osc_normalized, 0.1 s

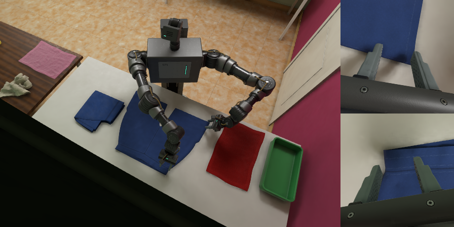R 731 -71 54, 42 -21 -88, -41 -91 3, 51. L 436 241 42, -27 -51 -82, -89 46 0, 46. Base. Camera 973 -54 1272, -45 2 -89, 2 100 1

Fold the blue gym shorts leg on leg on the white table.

[0.015, -0.001, -0.026, 0.013, -0.004, -0.023, 0.07, -0.014, -0.006, -0.021, -0.001, 0.003, -0.002, 0.24, 0.000, 0.000, 0.000]
